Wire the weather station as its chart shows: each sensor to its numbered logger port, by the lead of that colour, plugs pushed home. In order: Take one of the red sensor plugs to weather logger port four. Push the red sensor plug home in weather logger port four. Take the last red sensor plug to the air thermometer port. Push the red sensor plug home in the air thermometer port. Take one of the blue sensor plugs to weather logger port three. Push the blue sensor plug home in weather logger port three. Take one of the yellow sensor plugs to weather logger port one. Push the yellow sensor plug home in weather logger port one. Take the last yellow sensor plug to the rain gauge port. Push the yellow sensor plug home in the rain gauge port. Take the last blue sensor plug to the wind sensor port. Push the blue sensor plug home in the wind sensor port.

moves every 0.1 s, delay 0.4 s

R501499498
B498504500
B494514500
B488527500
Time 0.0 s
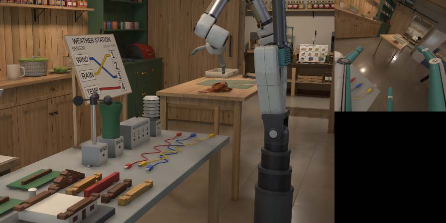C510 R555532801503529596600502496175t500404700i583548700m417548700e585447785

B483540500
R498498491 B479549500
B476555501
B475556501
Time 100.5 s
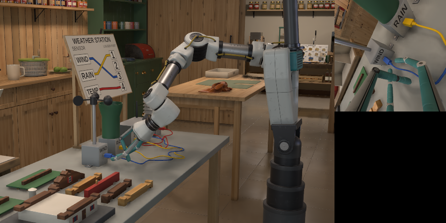C510 R450625698429565528560576476052t500553654i519511700m480511700e531521741

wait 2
R501499500i488493499m513493499
hold
Ri488493499m513493498
Ri493496499
Ri491495498m509495497
Ri486494495m513494495
Ri483493494m517493494
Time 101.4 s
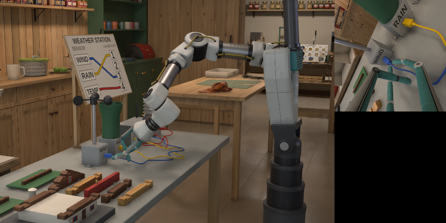C510 R450625698429565528560576476036t500553654i509505699m492505699e531521741

Ri480493492m519493493
Ri479495492m521495492
Ri478497492m522497492
hold
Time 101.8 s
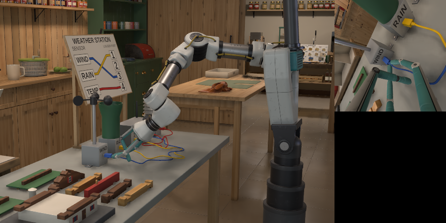C510 R451625698429565528560576476033t500553654i507502699m493502699e531521741

hold
R496498500e499506501
R493498500501501500500e499510503
R491498501e499513506
R490497503e499514507
R490498505e500513511
R489498506e500512511
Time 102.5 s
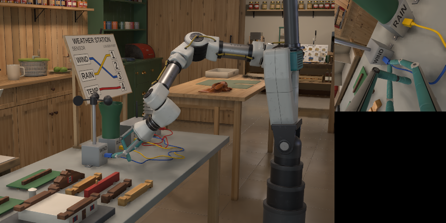C510 R451625698429565528560576476032t500553654i507502699m494502699e531522741

R489498507e500512510
R488498507e500512509
R488498507i494493497m504493498e501509509
R490498506i491489495m507490496
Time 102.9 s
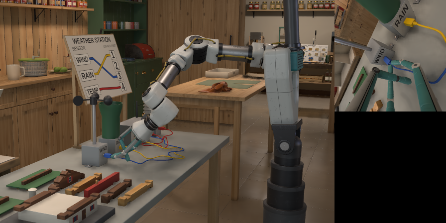C510 R449624698430565529561576476034t500553654i507506700m494506700e531525743

Ri487485493m511485493
Ri485484492m514483492
R492498506501500502500i485484492m514483492
Rm515484492
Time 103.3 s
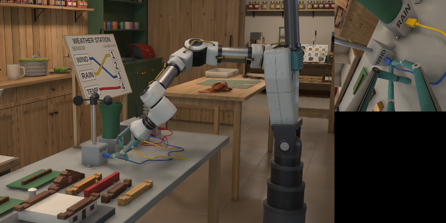C510 R448624699430565529561576476036t500553654i508506700m492507700e531528746

hold
hold
R495498503
R499499501
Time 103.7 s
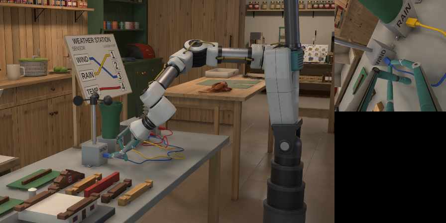C510 R448624699430566528561575476035t500553654i508503699m491504699e531528746

R501499499
R503498499
hold
R500497500i494505500m508505500
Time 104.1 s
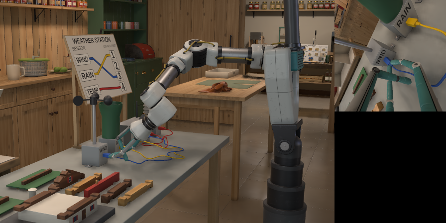C510 R448625699430565529561576476034t500553654i508502698m491502699e531528746

Ri491511500m512510499
Ri491512500m513510499
Ri488510498m516508497
Ri486505496m519503494
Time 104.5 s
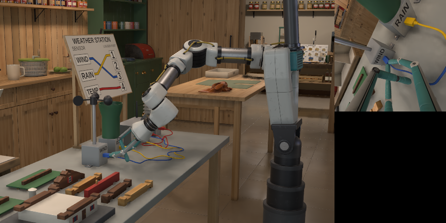C510 R449625698429565529560576476032t500553654i506497698m492497698e531528746

Ri506509498m494509498
Ri507506498m494506498
Ri508504498m492504498
R502500499i513503500m488503500
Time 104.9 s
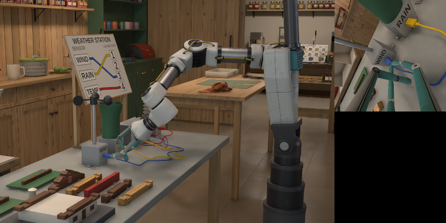C510 R448624698429564529559577476035t500553654i505508700m494507700e531528745

Ri514503501m486503501
Ri510502502
Rm496501502
Ri501499501m499500501
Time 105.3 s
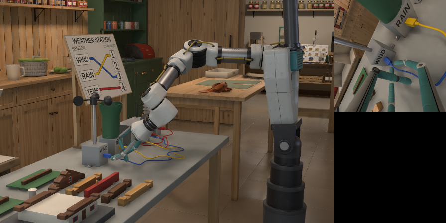C510 R448625698429564529560577476049t500553654i515513697m485513698e531528745

Rm500499500
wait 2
R504489498
R509478496500500499500
R515464493498500496500
R521455491496500492500
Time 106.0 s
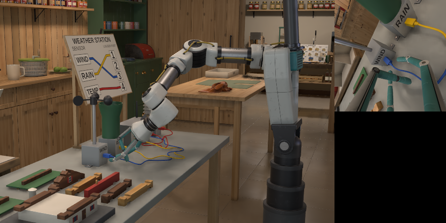C510 R449625698429564529560577476061t500553654i525515700m475514699e531528745

R525450489495501489500e507466517
R529450487495500488500
R532452486495500487500
R534455485495500487500
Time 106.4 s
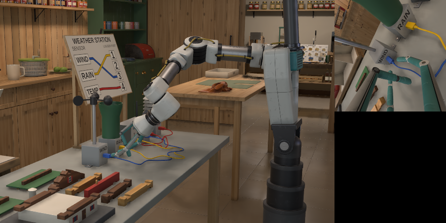C510 R453616697431567528562574475061t500553654i525515700m475514699e532522748

R529463487495500489500
R523473490497500492500
R513484494
hold
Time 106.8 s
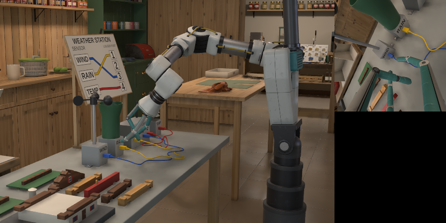C510 R463601693441577524571564471061t500553654i525514700m475514699e534512753

R503496498
hold
hold
hold
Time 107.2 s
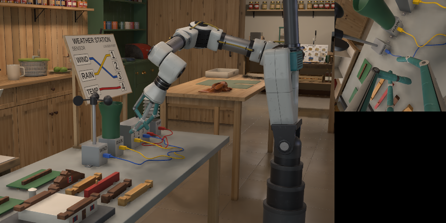C510 R469595690447582522576558469061t500553654i525514700m475514699e535509755

hold
hold
R500500498
hold
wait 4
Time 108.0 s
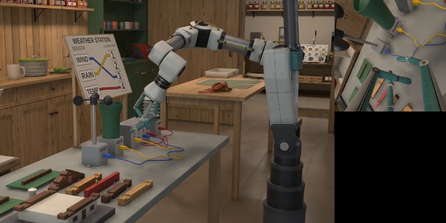C510 R469595690447582522576557469061t500553654i525514700m475514699e535509754

hold
hold
hold
hold
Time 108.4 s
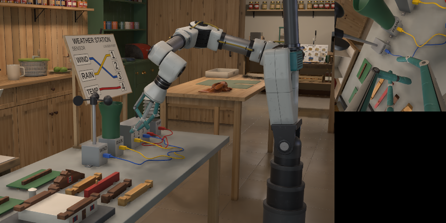C510 R469595690447582522576558469061t500553654i525514700m475514699e535509754

hold
hold
hold
hold
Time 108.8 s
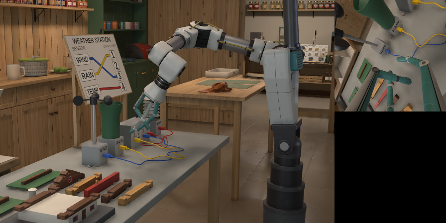C510 R469595690447582522576557469061t500553654i525514700m475514699e535509754

done
